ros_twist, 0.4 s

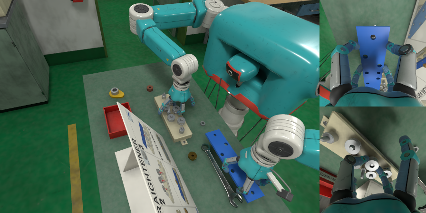R 356 -78 60, 0 0 -100, 25 97 0, 25, tips 0 -20 122, 76 0 121, 0 19 123, -75 0 122. L 391 265 118, 0 -1 -100, 85 52 0, 72, tips 0 43 123, 42 0 123, 0 -43 123, -42 0 123. Base. Camera 724 286 640, -40 -53 -75, -83 56 5

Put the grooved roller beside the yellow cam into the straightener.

right_twist: {linear: {x: -0.002, y: -0.001, z: -0.022}, angular: {x: -0.02, y: 0.00, z: 0.00}}
right_gripper: {position: 0.013}
right_thumb: {thumb_x: 0.000, thumb_y: -0.036, thumb_z: 0.015}
right_index: {index_x: 0.000, index_y: 0.000, index_z: 0.000}
right_middle: {middle_x: 0.000, middle_y: 0.052, middle_z: 0.028}
right_ring: {ring_x: 0.000, ring_y: 0.000, ring_z: 0.000}
left_twist: {linear: {x: 0.000, y: 0.000, z: 0.000}, angular: {x: 0.00, y: 0.00, z: 0.00}}
left_gripper: {position: 0.057}
left_thumb: {thumb_x: 0.000, thumb_y: 0.000, thumb_z: 0.000}
left_index: {index_x: 0.000, index_y: 0.000, index_z: 0.000}
left_middle: {middle_x: 0.000, middle_y: 0.000, middle_z: 0.000}
left_ring: {ring_x: 0.000, ring_y: 0.000, ring_z: 0.000}
cmd_vel: {linear: {x: 0.000, y: 0.000}, angular: {z: 0.000}}
